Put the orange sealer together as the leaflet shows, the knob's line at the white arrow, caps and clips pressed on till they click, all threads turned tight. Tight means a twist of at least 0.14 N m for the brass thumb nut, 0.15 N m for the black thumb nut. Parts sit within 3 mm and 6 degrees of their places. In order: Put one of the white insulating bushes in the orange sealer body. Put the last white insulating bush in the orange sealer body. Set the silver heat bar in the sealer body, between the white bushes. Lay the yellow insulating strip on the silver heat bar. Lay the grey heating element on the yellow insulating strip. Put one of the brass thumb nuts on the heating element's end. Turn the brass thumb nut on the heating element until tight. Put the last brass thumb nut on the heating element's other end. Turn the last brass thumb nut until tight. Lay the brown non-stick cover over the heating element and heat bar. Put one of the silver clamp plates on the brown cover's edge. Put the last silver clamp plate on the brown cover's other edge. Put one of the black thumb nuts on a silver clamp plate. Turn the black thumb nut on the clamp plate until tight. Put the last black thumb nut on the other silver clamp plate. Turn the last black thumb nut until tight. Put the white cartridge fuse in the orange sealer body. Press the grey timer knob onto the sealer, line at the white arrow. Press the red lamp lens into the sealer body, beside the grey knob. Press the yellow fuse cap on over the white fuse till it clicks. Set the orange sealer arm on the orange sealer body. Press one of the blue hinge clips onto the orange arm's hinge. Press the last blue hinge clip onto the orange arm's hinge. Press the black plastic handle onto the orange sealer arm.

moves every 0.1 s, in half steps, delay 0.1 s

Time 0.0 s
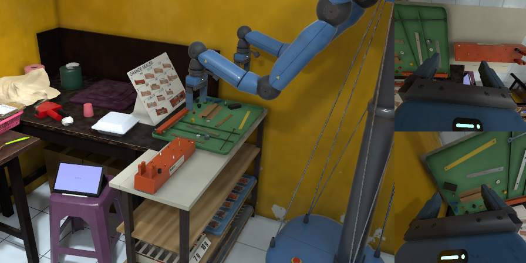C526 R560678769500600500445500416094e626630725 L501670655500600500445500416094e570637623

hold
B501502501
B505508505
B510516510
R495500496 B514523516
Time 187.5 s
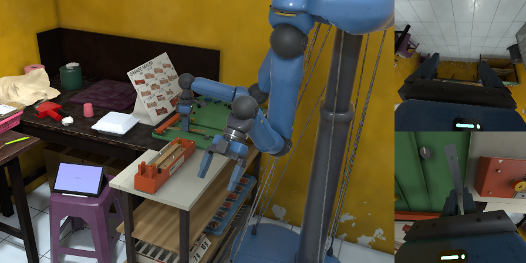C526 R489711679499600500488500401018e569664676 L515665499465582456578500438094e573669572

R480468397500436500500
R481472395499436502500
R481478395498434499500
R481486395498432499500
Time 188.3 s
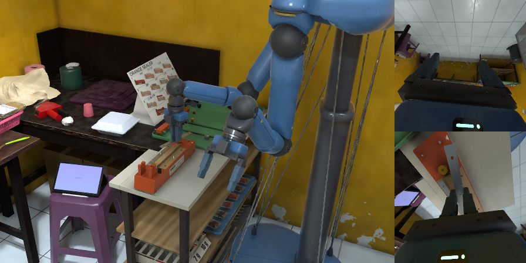C526 R480702633501600500578500437018e554656660 L515665499465583456578500438094e573669572

R491526457498472499500
R496526480500486500500
R500520494
R500514500
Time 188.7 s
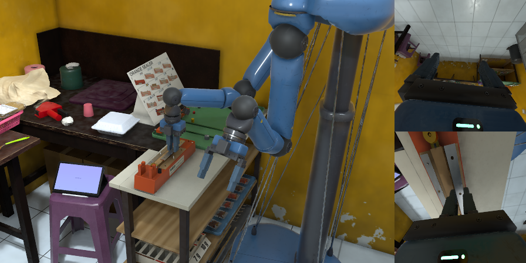C526 R478707622501600500591499458018e551653654 L515665499465583456578500438094e573669572

R499510502
R500508500
R502506501
R502504501
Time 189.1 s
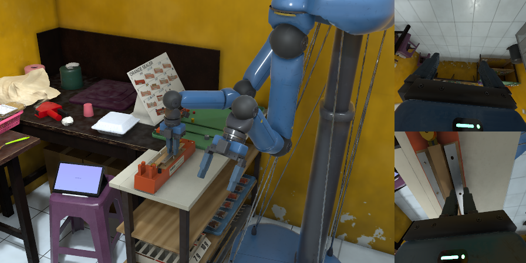C526 R478710622500600500591499458018e551653654 L515665499465583456578500438094e573669572

hold
R500502500
hold
hold
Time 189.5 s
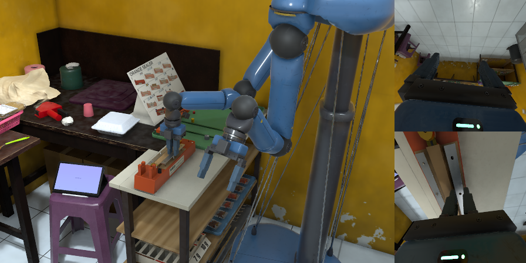C526 R478711622501600500591499458018e551653654 L515665499465583456578500438094e573669572

hold
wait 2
R502502501499500502500
R502506501
R502508501
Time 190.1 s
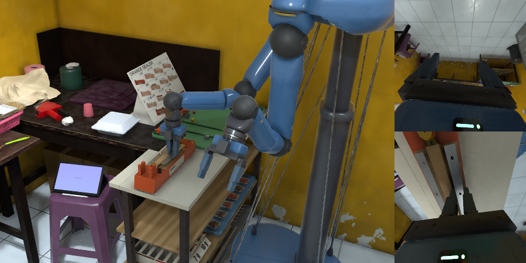C526 R478712622500600499591500458018e552653655 L515665499465583456578500438094e573669572

R502508501
R502508501
R500512500
R500516500
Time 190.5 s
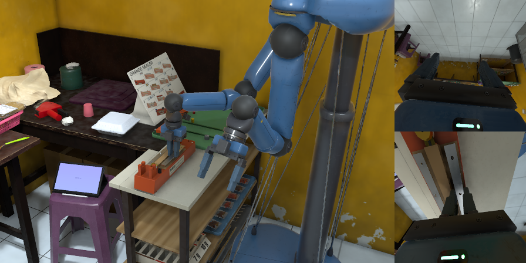C526 R478713622499600500591501458018e552654655 L515665499465582456578500438094e573669572

R500522500
hold
hold
hold
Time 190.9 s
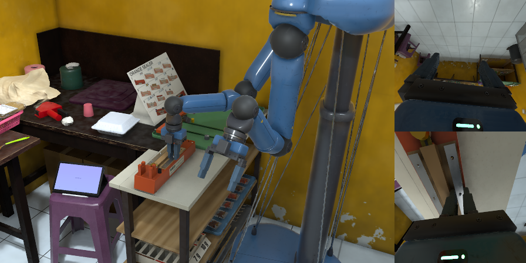C526 R479716622500600500591500458018e552654655 L515665499465583456578500438094e573669572

hold
hold
hold
R500500500500500500510
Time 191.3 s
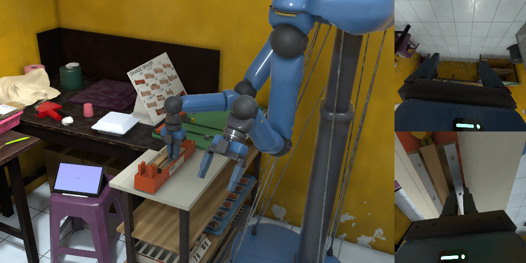C526 R479715622500600499591500458018e552654655 L515665499465582456578500438094e573669572

hold
hold
hold
R502498501
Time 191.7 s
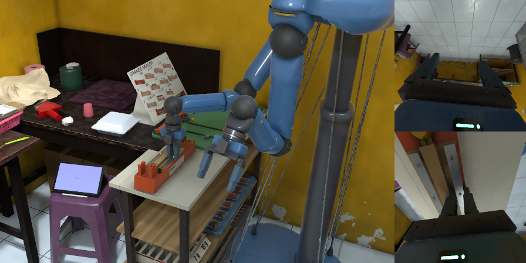C526 R479716622500600499591499458025e552654655 L515665499465583456578500438094e573669572

R495498503501500503493
hold
R496500501500500500500
hold
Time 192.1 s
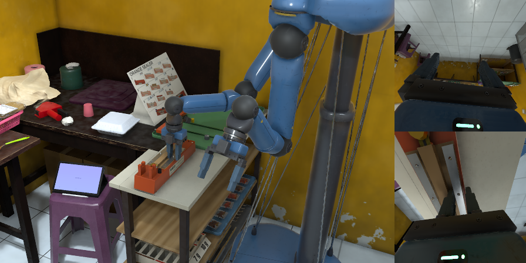C526 R479716622499600500591500458023e553654655 L515665499465583456578500438094e573669572

R499500502
hold
hold
hold
R502478501
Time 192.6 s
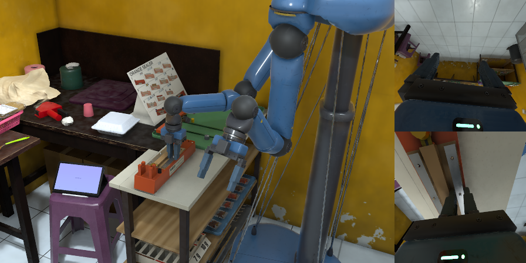C526 R479716622500600500591500458020e552654655 L515665499465583456578500438094e573669572

R502458507
R506456540
R512464575500498500500
R516472595500496500500
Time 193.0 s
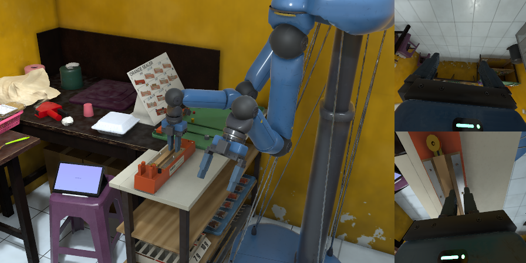C526 R480708628499600500591500458020e554655657 L515665499465583456578500438094e573669572

R519478605500494500500
R520484609501494498500
R518486609501496498516
R516488608503496499500
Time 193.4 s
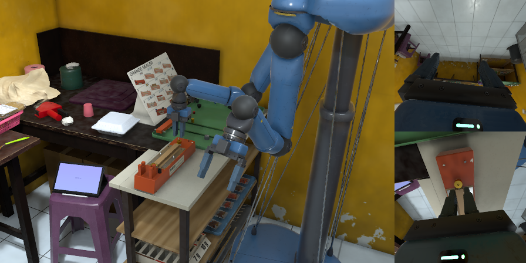C526 R483703651499600499592500462020e560660666 L515665499465583456578500438094e573669572

R518490609502494501500
R519490611500494500500
R518490609501496498500
R518490609503496499500
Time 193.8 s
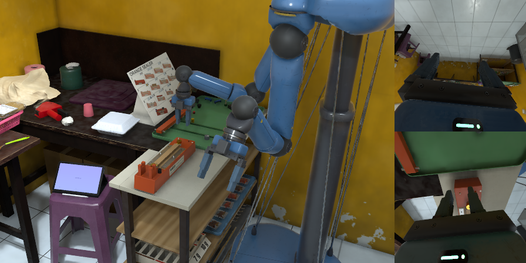C526 R487700676499600499594500465036e565663675 L515665499465583456578500438094e573669572

R518492609502496501500
R518492609502496501500
R518492609503494499500
R516492608501494498500
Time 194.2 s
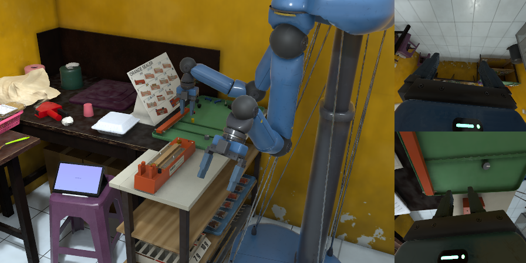C526 R491699700499600499595501469036e566663682 L515665499465583456578500438094e573669572

R516494608500496500500
R518494609502496501500
R518494609502496501500
R518494607502496501500
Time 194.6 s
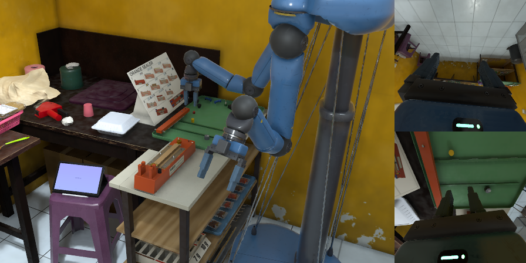C526 R495697724499600499596500472036e565662690 L515665499465583456578500438094e573669572

R516494606503496499500
R516494608501494498500
R518494609500494500500
R518496607502496501500
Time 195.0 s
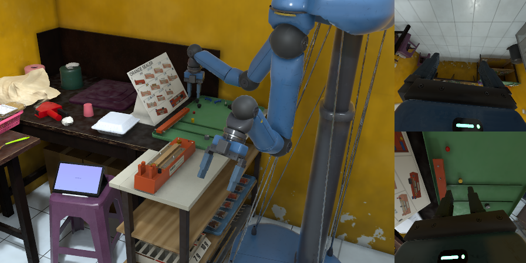C526 R499696748500600499597500476036e562657701 L515665499465583456578500438094e573669572

R516498606502496501500
R516498608502496501500
R516498606502496501500
R514498593502496501500
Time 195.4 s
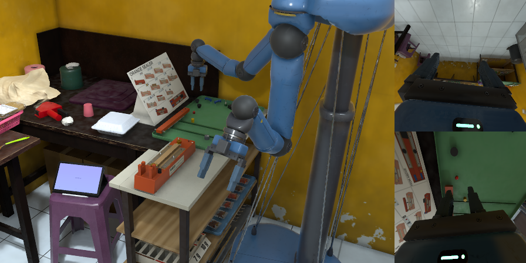C526 R503696772500600499598500479036e559650714 L515665499465583456578500438094e573669572

R513500578502496501500
R510504556
R505504535
R501502517
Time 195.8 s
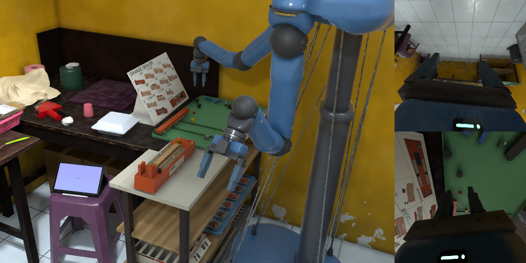C526 R506697787500600499598500482036e557642725 L515665499465582456578500438094e573669572

R498498506500500500500
hold
R501500498
R501502498 L500500500
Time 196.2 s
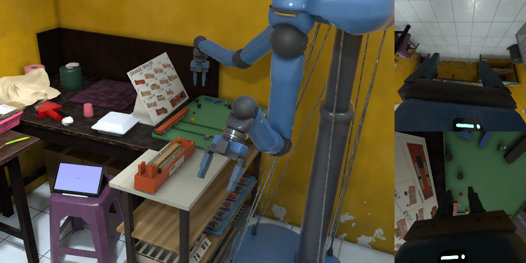C526 R506697789500600499598500482036e556640727 L515665499465583456578500438094e573669572

R500510500e501512498 L500508500e500510500
R500524500e500526500 L500524500e500526500
R500538500e500538500 L500540500e502538501
R500548500e501542498 L500548500e504542506
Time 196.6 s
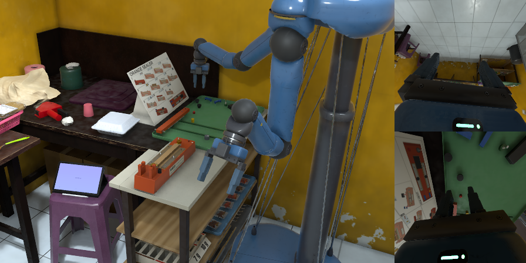C526 R506701789500600499598500482036e556643727 L515669499465582456578500438094e573672572

R500548500e501542498 L500548500e504540506
R500542500e501540498 L500542500e501540503
R500538500e500540500 L500538500e500540500
R500538500e500540500 L500538500e500540500
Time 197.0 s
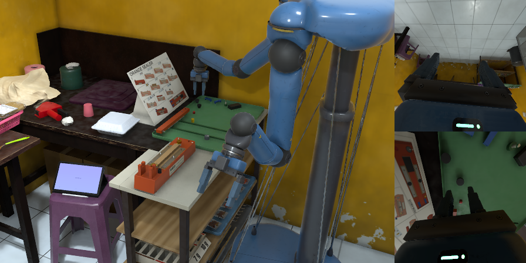C526 R506711789500600499598500482036e557652727 L515679499465583456578500438094e574681573

R500532500e500540500 L500532500e496540494
R500518500e500532500 L500518500e492532491
hold
hold
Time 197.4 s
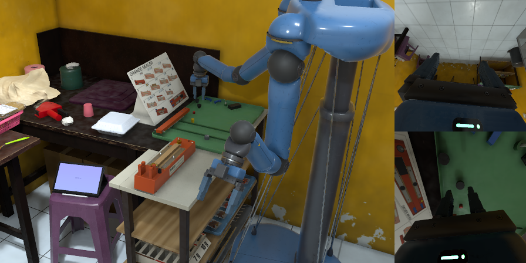C526 R506717789500600499598500482036e557660727 L515685499465582456578500438094e573689572

hold
hold
hold
R500506500
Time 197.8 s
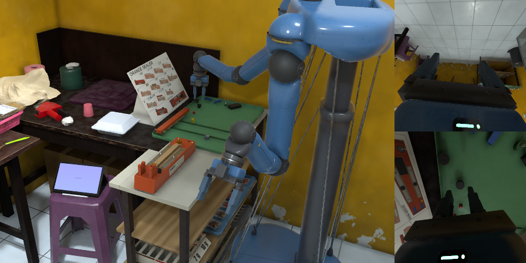C526 R506717789500600499598500482036e556660727 L515685499465582456578500438094e573689572

R500510500503498499500
R502510501
R500508500
R500506500
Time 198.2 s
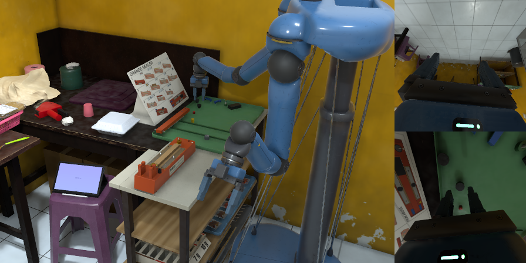C526 R506719789500600500598500483036e556661727 L515685499465583456578500438094e573689572

R500504500
hold
R500502500
hold
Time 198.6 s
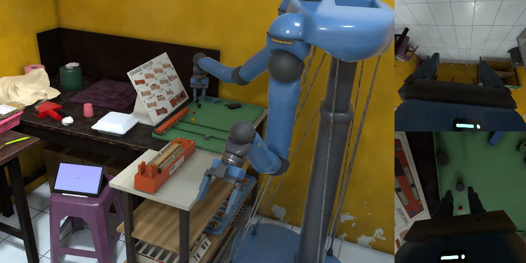C526 R506719789500600500598500483036e557661727 L515685499465583456578500438094e573689572

hold
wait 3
R501518503
R503534503497502501500
R501534503
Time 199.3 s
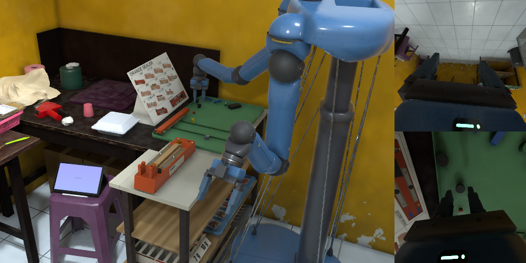C526 R506722789500600500598500482036e556660727 L515685499465583456578500438094e573689572

R499526502
R499514502
hold
hold
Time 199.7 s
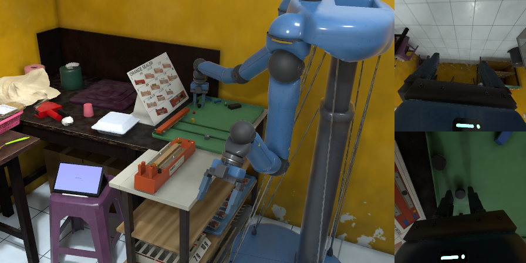C526 R506727789500600499598500482036e556659728 L515685499465583456578500438094e573689572

R503498499500500500464
hold
R500500500
hold
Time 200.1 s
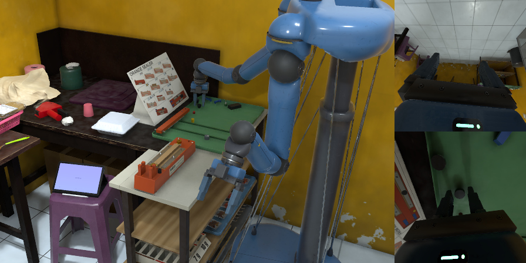C526 R506727789500600499598500482036e556659728 L515685499465583456578500438094e573689572

hold
R500500500
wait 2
R498478499
R494456494500498500500
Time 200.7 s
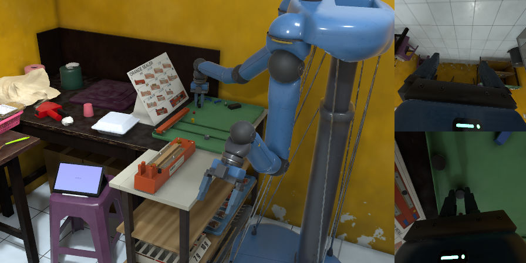C526 R506727789500600499598500482023e556659728 L515685499465583456578500438094e573689572

R473446472500494500500
R449446450500488500500
R435456435501486498500
R431468426500486500500
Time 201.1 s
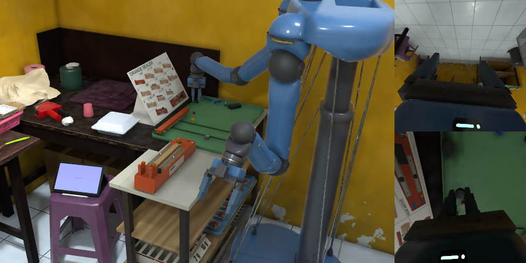C526 R500716784499600500599501487023e554660725 L515685499465582456578500438094e573689572

R433476422498484499500
R436480419498484499500
R437482415500486500500
R440484412499486502500
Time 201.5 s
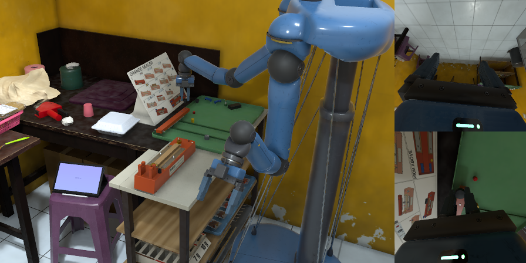C526 R485710767500600500600500498023e547660717 L515685499465583456578500438094e573689572

R445486409499486502500
R448488408500488500500
R451490404498488499500
R455490404498488499500
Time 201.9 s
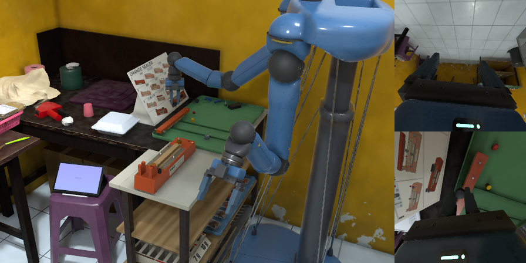C526 R472707746500600500600500509023e541661707 L515685499465583456578500438094e573689572

R460492401500488500500
R463492400500488500500
R467492399500488500500
R472492397499486502500
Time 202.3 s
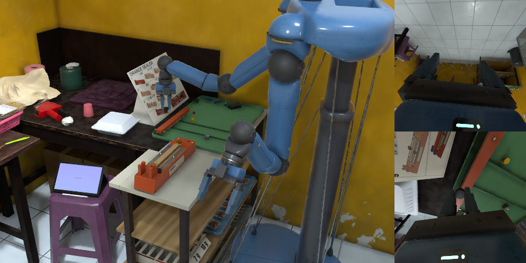C526 R463706724500600500598500518023e537661698 L515685499465583456578500438094e573689572

R477494396497488501500
R481496395498488499500
R485496395500488500500
R488496393500488500500
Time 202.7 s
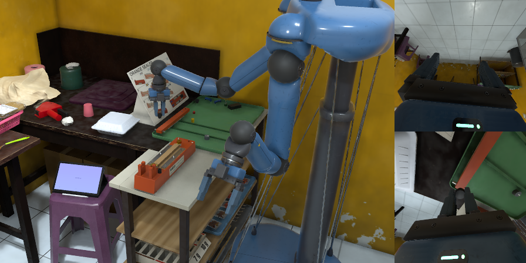C526 R457704701500600500596500527023e534662687 L515685499465583456578500438094e573689572

R492494393498488499500
R499496392498486499500
R504496394500486500500
R509498394500488500500
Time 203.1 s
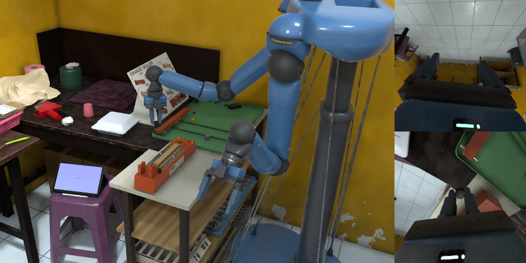C526 R455703677500600500593500537023e533662676 L515685499465583456578500438094e573689572

R511498392500486500500
R515498394498486499500
R520498397498486499500
R525500401500486500500
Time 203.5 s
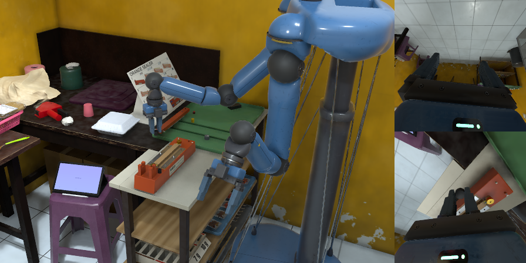C526 R458703653500600500589500546023e535662665 L515685499465583456578500438094e573689572

R526502412500486500500
R524502426498488499500
R516504449498492499500
R510506468500494500500
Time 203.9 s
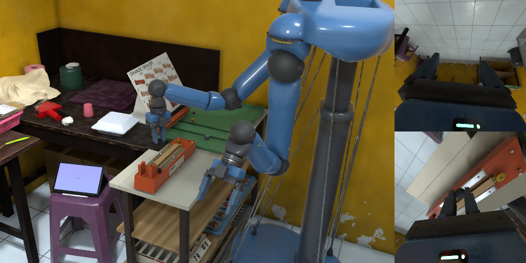C526 R463703633500600500583500555023e537663656 L515685499465583456578500438094e573689572

R507510483
R503510497
R500510500
R499508502
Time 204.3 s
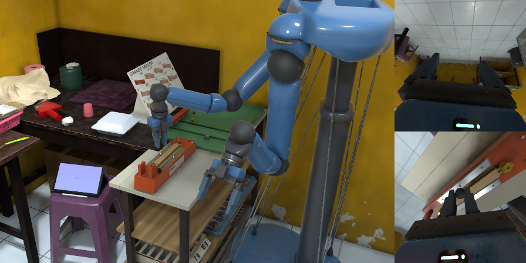C526 R465705629500600500582500557023e539664654 L515685499465583456578500438094e573689572

R500506500
R500504500
R500504500
hold
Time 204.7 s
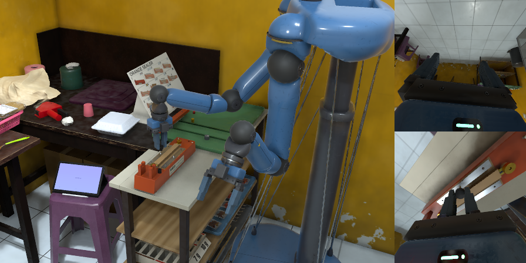C526 R465707629500600500582500557023e539664654 L515685499465583456578500438094e573689572

hold
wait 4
R499504502499500502500
R499508502
R499510502
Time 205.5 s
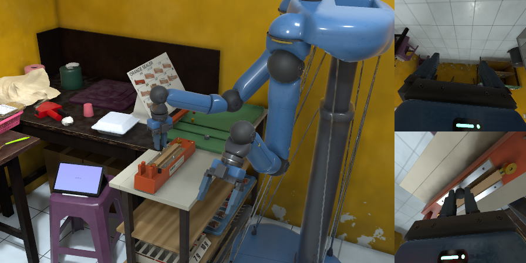C526 R465708629500600500582500557023e539664655 L515685499465583456578500438094e573689572

R500510500500498500500
R500512500
R500510500
R500506500
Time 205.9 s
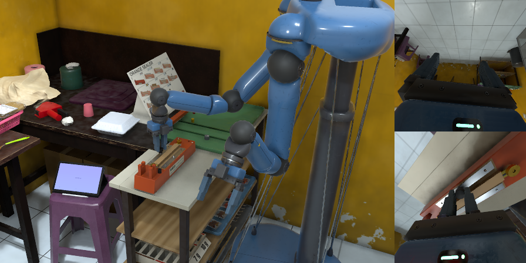C526 R464710629500600500581501558023e539664655 L515685499465583456578500438094e573689572

hold
hold
R500500500500526500500
R500500500500556500500
